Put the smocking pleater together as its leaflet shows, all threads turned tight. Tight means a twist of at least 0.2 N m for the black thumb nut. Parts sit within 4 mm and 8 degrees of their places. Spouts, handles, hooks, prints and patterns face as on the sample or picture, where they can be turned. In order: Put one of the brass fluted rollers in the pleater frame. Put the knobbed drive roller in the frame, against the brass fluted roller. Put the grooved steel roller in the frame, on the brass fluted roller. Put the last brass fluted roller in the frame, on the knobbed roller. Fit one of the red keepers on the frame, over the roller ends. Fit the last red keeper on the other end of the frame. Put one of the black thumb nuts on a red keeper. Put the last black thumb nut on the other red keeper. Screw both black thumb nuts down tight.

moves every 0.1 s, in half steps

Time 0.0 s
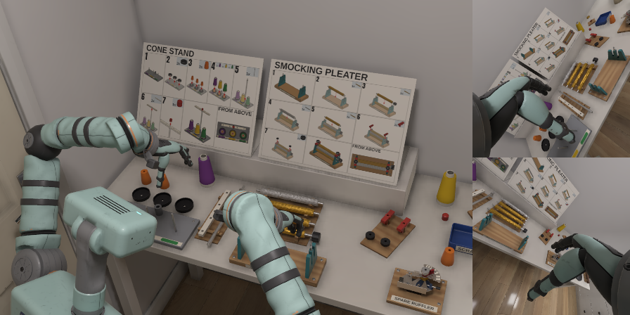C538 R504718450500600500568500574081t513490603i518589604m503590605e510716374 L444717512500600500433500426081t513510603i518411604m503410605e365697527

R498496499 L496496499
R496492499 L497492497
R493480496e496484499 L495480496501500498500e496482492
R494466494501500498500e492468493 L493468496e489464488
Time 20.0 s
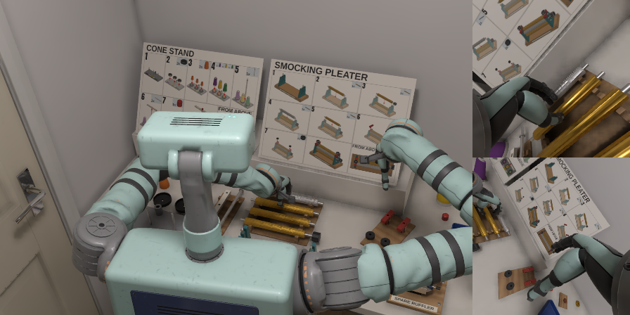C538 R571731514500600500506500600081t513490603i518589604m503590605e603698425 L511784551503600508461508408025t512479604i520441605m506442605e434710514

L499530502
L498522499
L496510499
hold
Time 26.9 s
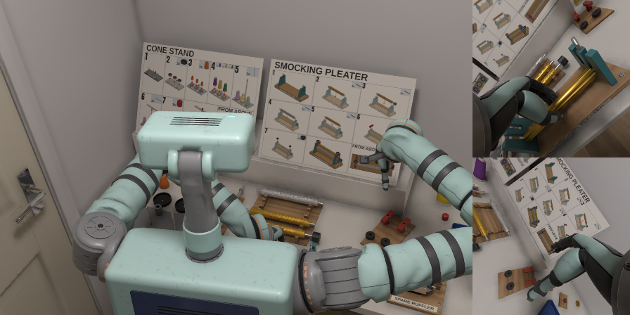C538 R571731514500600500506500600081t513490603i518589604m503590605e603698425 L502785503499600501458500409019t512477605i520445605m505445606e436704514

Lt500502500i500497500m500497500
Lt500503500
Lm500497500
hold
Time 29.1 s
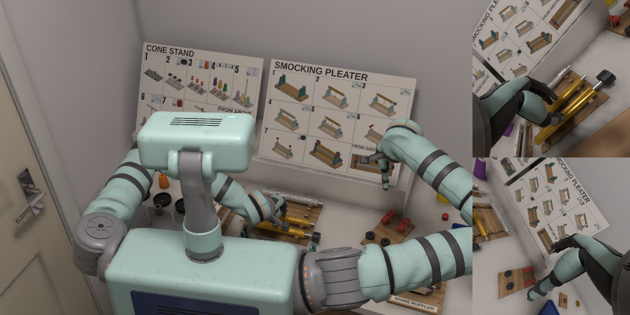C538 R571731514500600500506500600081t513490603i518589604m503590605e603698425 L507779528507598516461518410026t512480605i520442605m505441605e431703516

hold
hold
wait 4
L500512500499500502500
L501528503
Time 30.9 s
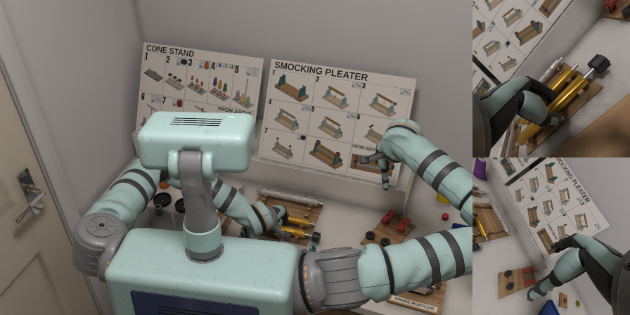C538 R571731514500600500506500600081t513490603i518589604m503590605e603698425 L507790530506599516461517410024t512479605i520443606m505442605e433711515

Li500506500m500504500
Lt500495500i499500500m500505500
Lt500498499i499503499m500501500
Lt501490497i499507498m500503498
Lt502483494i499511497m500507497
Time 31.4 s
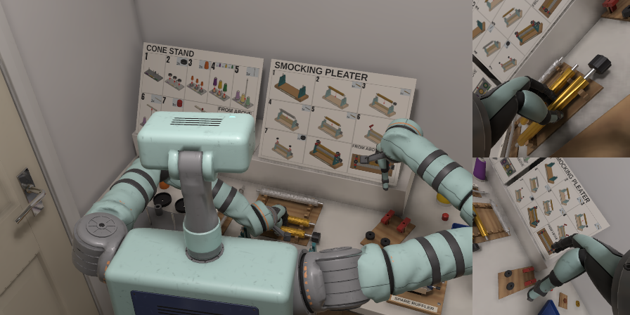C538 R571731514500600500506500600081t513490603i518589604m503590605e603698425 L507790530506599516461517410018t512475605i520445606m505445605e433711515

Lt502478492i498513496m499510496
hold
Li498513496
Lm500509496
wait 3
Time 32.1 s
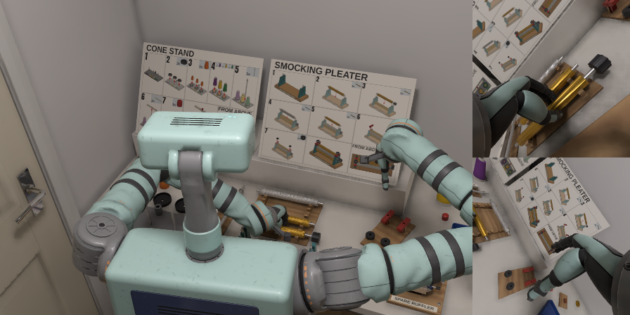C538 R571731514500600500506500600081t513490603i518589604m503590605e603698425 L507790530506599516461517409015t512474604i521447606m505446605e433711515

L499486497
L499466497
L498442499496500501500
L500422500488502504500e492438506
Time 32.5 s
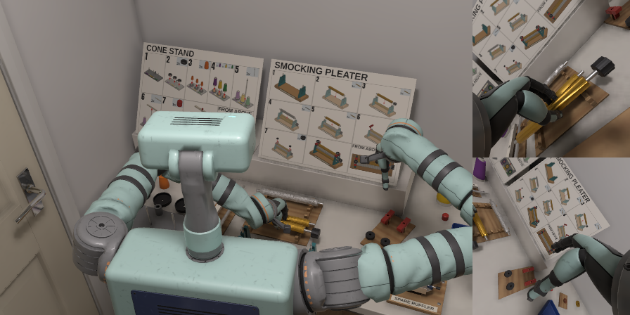C538 R571731514500600500506500600081t513490603i518589604m503590605e603698425 L507782530505599513461514409015t512475604i521447606m506446605e432707515

L499418489475502511500e499426502
L502422469463502517500e505426497
L504430444461502517500e511436493
L505442422463502515500
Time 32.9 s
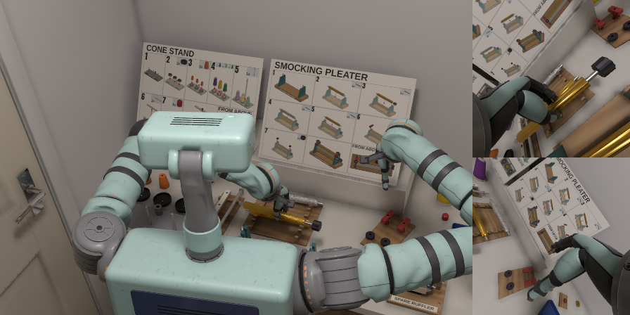C538 R571731514500600500506500600081t513490603i518589604m503590605e603698425 L508767521494599488459487410015t511474604i521447606m506446605e432691515

L505454415466500514500
L505468420466500514500
L502488442470502513500t504479492
L500512475480502510500
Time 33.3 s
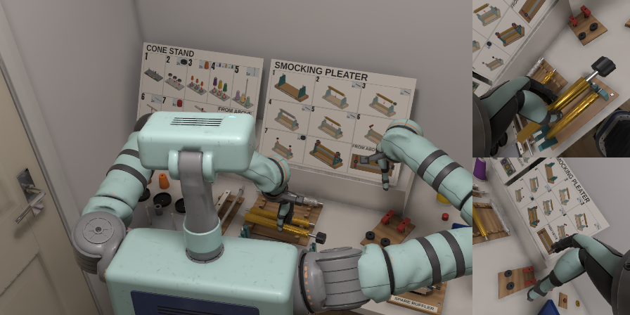C538 R571731514500600500506500600081t513490603i518589604m503590605e603698425 L508763505484593467461463416015t512474604i521447606m506446605e436686513

L498520493488500504500
L498512499
L498500499
L497496497500500500500
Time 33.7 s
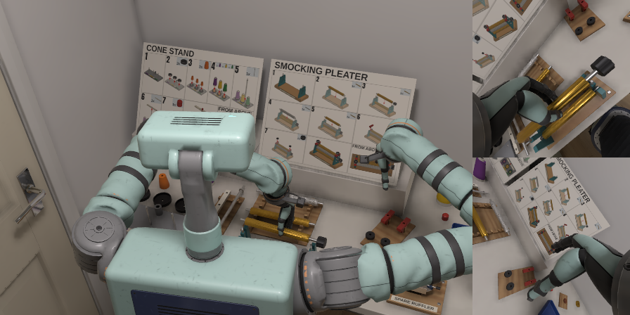C538 R571731514500600500506500600081t513490603i518589604m503590605e603698425 L508767505483591463462459417015t512474604i521447606m506446605e437689513

hold
hold
hold
hold
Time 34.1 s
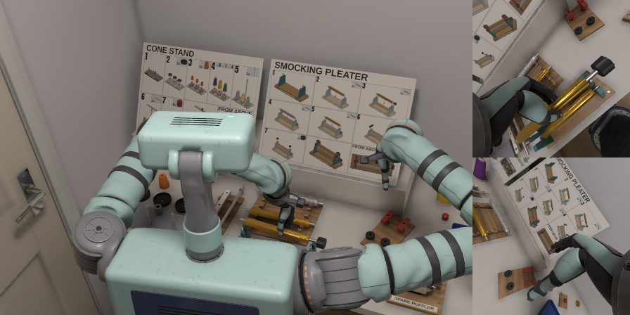C538 R571731514500600500506500600081t513490603i518589604m503590605e603698425 L508767505483591463462459417015t512474604i521447606m506446605e437689513

hold
hold
hold
hold
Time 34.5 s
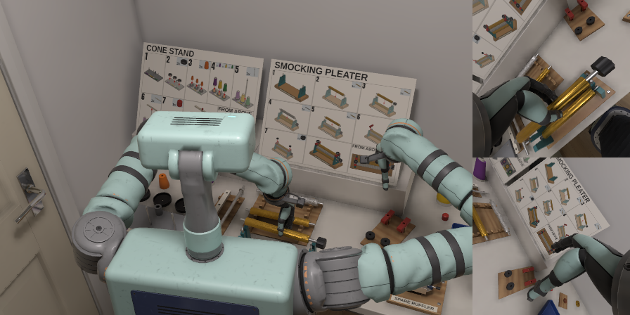C538 R571731514500600500506500600081t513490603i518589604m503590605e603698425 L508767505483591463462459417015t512474604i521447606m506446605e437689513

L498508499500494500500
L497522501500490500500
L497524501500492500500
L499520497
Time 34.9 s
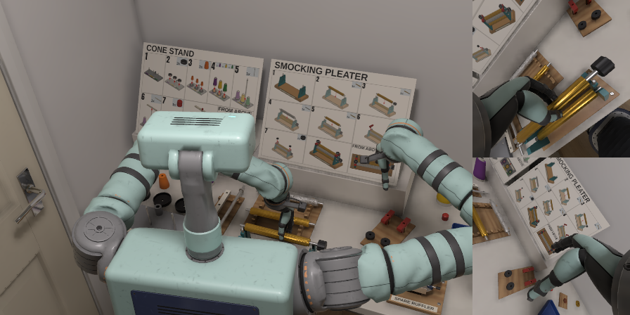C538 R571731514500600500506500600081t513490603i518589604m503590605e603698425 L508772506485591462467459415015t512474604i521447606m506446605e438692513

L499518497
L496518499t505479492
L496524499
L498530499
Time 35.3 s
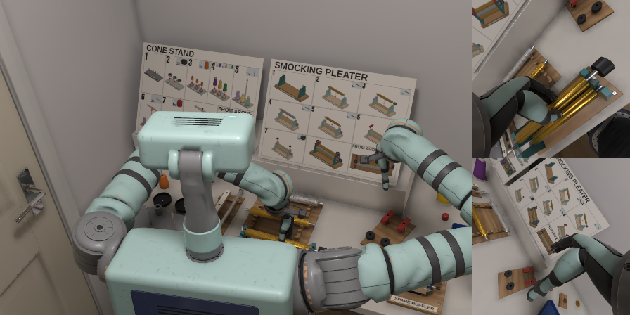C538 R571731514500600500506500600081t513490603i518589604m503590605e603698425 L508778506484591462467459415015t513474604i521447606m506446605e439696513

L499526497
L498518499
hold
hold
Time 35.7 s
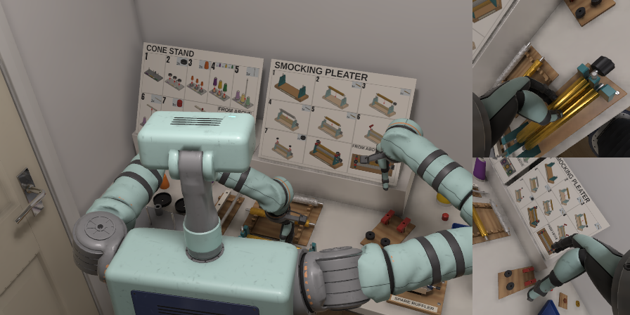C538 R571731514500600500506500600081t513490603i518589604m503590605e603698425 L508782506485591462467459415015t513474604i521447606m506446605e440700513

hold
L497498497t502489497i499507498m499505498
Lt499500500i500501500m500500501
Lt500501500i500499500m500499500
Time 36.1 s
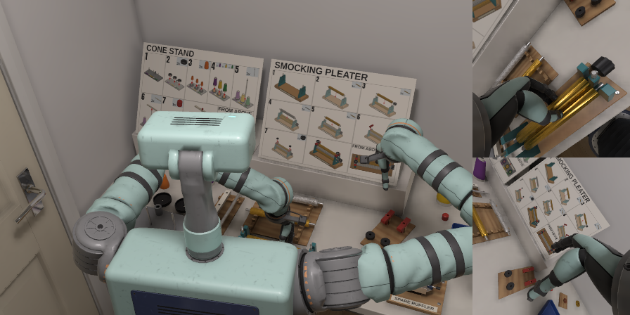C538 R571731514500600500506500600081t513490603i518589604m503590605e603698425 L508782506485591462467459415018t512475605i521445606m505444606e440700513

L498494499t500502500i500499500m500499500
Lt500502500i500498500m500498499
Lt500503500i500498500m500498500
Li499496499m500496499
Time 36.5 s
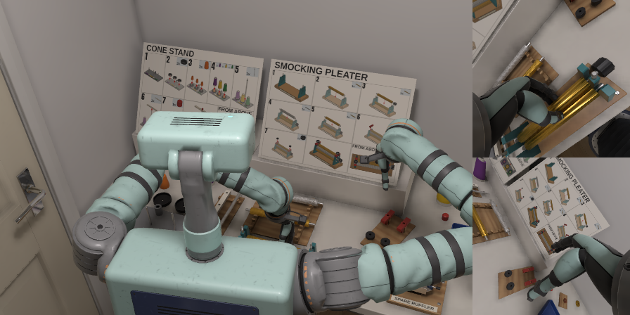C538 R571731514500600500506500600081t513490603i518589604m503590605e603698425 L508782506485591462467459415022t512478605i521443606m506442605e440700513

Lt500503500i500497500m500498500
Li499497500m500500499
Li500499500m500501501
Li499501499m500501500
Lt501500500
L499486502
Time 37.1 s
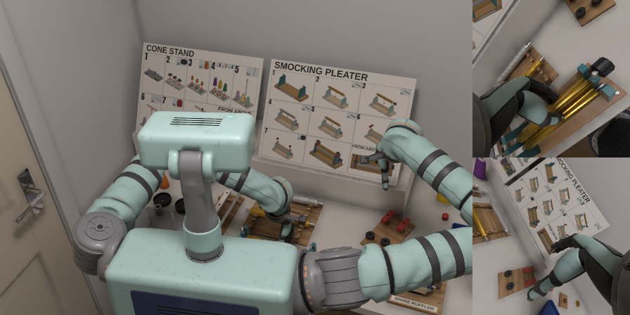C538 R571731514500600500506500600081t513490603i518589604m503590605e603698425 L508782506485591462467459415026t512480604i520441605m506441605e440700513

L503468509
L504452514505500497500
L503444511515500494500
L501450523524502491500
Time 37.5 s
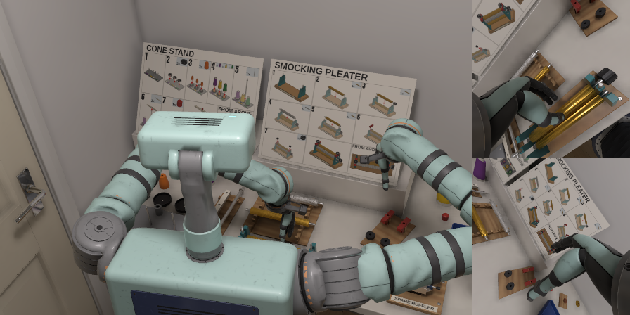C538 R571731514500600500506500600081t513490603i518589604m503590605e603698425 L510773508487593467466464413026t513480604i520441605m506441605e439693513

L501466547532502487500
L502480570532502485500
L505492588529502489500
L505498599528500490500
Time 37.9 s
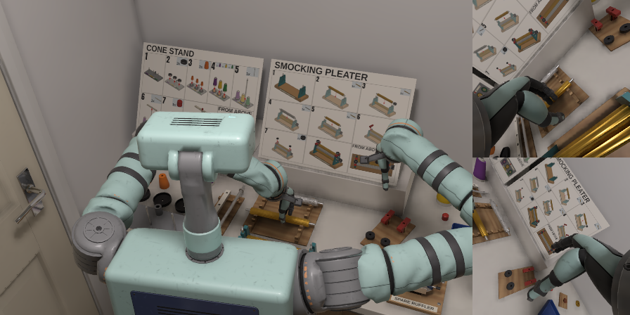C538 R571731514500600500506500600081t513490603i518589604m503590605e603698425 L511769524495599489462488408026t513480604i520441605m506441605e436691514

L505502599529500489500
L504504596530502487500
L504506596530502487500
L503514587532500487500e500540500
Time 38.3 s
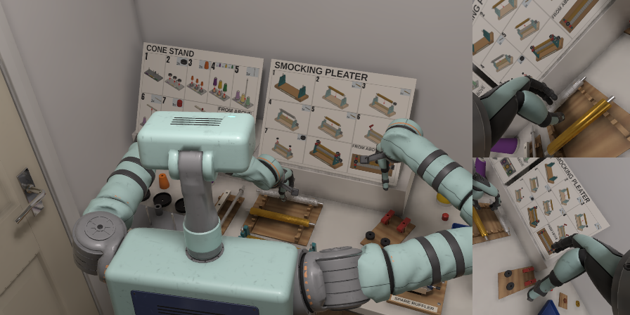C538 R571731514500600500506500600081t513490603i518589604m503590605e603698425 L513770546504599510461511408026t513480604i520441605m506441605e434698515

L503524566537502485500e507544498
L503532541532502487500e508552496
L503536518520500492500e508550494
L500530506510500495500
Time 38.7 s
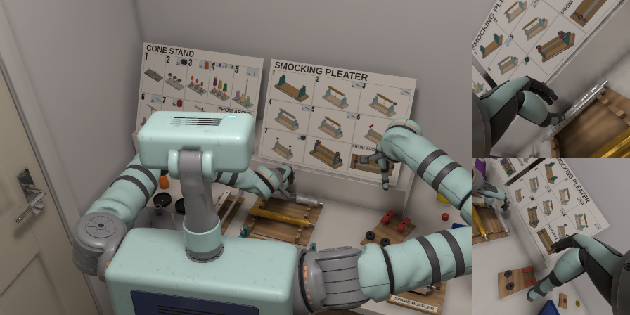C538 R571731514500600500506500600081t513490603i518589604m503590605e603698425 L515777558512595530462532413026t513480604i520441605m506441605e435707514

L497516501
L498504499
hold
hold
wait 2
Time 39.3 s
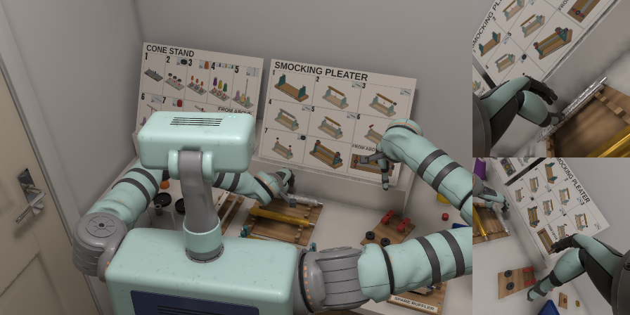C538 R571731514500600500506500600081t513490603i518589604m503590605e603698425 L515779558513594531463534414026t513480604i520441605m506441605e435710514

hold
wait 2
L497512503
L499528508501502498500
L501536509
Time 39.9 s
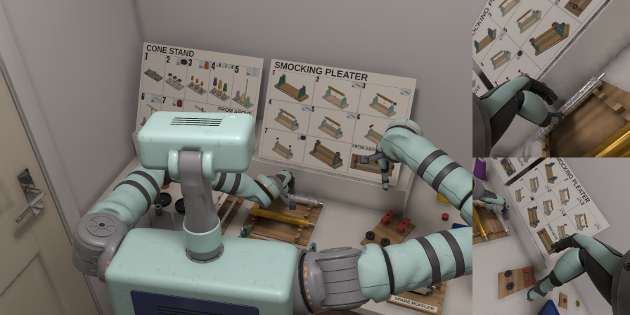C538 R571731514500600500506500600081t513490603i518589604m503590605e603698425 L515784560514594531462534414026t513480604i520441605m506441605e436713513

L501534509
L501528509
L503520505
L499510502
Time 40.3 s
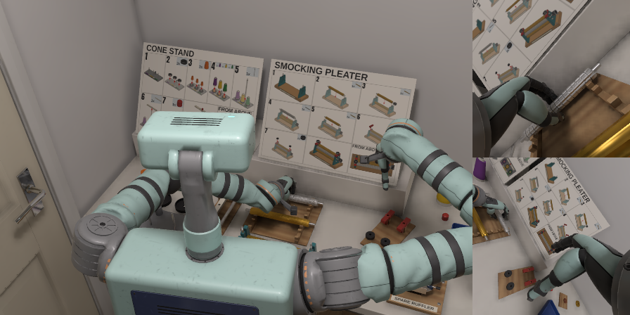C538 R571731514500600500506500600081t513490603i518589604m503590605e603698425 L516790562514594531462534414026t513480604i520441605m506441605e438718511

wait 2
Lt500497500i500502500m500502500
Lt500495500i500504500m500504500
Li500504500
Lt500496500i500505500m500504500
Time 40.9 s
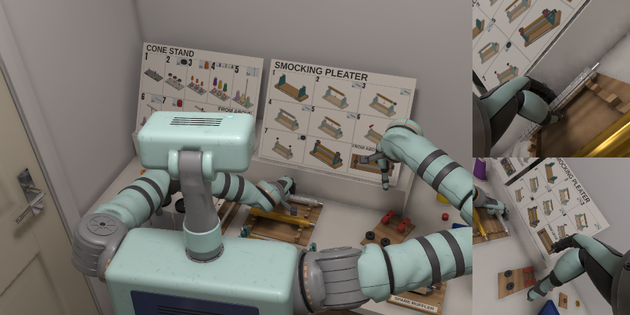C538 R571731514500600500506500600081t513490603i518589604m503590605e603698425 L516790562514594531462534414019t513476605i520444605m506444605e438719511

Lt500501500i500505500m500505500
Lt500495499i500502500m500502500
Lt501487496i499505498m500504498
Lt502478492i499508497m499507496
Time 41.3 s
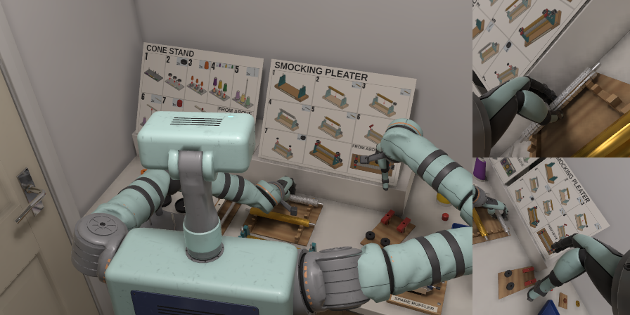C538 R571731514500600500506500600081t513490603i518589604m503590605e603698425 L516790562514594531462534414016t513475604i520446605m506446605e438719511

Li499509497m499508496
Lt502479492i499510497m499510496
Lt502480493
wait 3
L497492497
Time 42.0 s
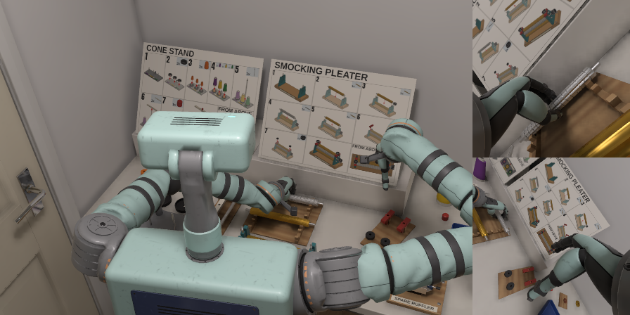C538 R571731514500600500506500600081t513490603i518589604m503590605e603698425 L516791562514594531462534414015t513474604i520446605m505446605e439719511

L497476497e503480503
L498456499
L497438497
L494424492502500501500
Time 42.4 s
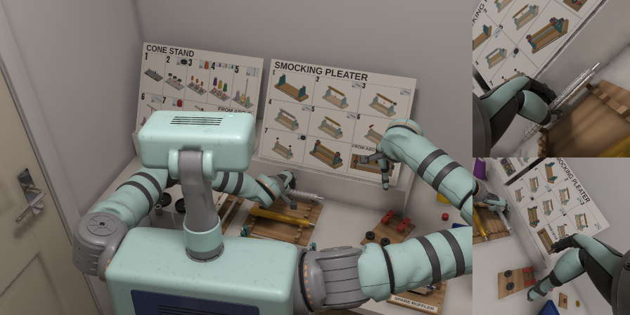C538 R571731514500600500506500600081t513490603i518589604m503590605e603698425 L516783562514594531462534414015t513474604i520446605m505446605e437713513

L492424468e479450514
L486434441503500499500e475454513
L480450420e472466510
L476464408503502499500e479480506
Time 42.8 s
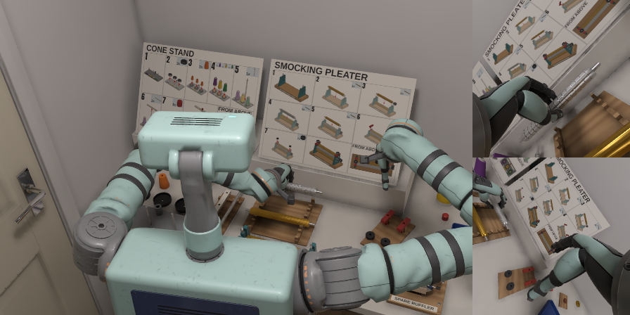C538 R571731514500600500506500600081t513490603i518589604m503590605e603698425 L514770551515593533462536415015t513474604i520446605m505446605e431703516

L475474403503502499500e484488503
L476480401e491496501
L476482401503500499500e500502500
L478482402e507508498
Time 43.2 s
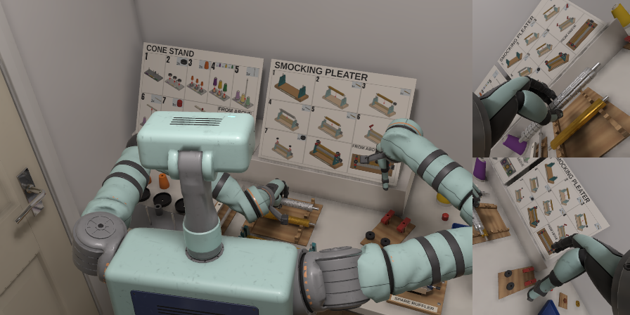C538 R571731514500600500506500600081t513490603i518589604m503590605e603698425 L508766530516592535462539416015t513474604i520446605m505446605e428702516

L478482402e511512497
L476484401502500501500
L477488404e508558494
L480492413503500499500e497594489
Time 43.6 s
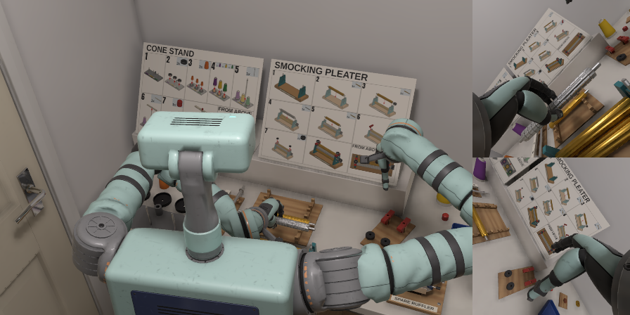C538 R571731514500600500506500600081t513490603i518589604m503590605e603698425 L504763509516592536462540417015t513474604i520446605m505446605e430708516

L486508447e490592484
L492522479e488568485
L496520492e489544490
L499508497e491526495
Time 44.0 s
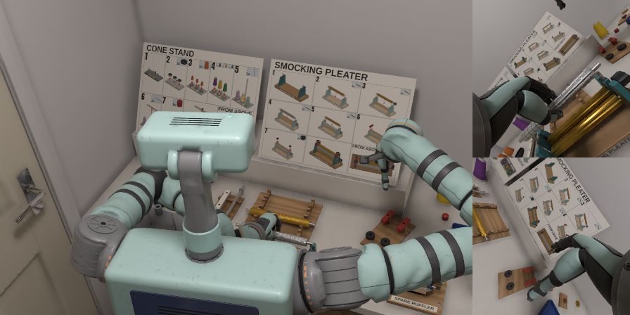C538 R571731514500600500506500600081t513490603i518589604m503590605e603698425 L502766503517591537462541417015t513474604i520447605m505447605e428724513

L499500497
hold
hold
hold
hold
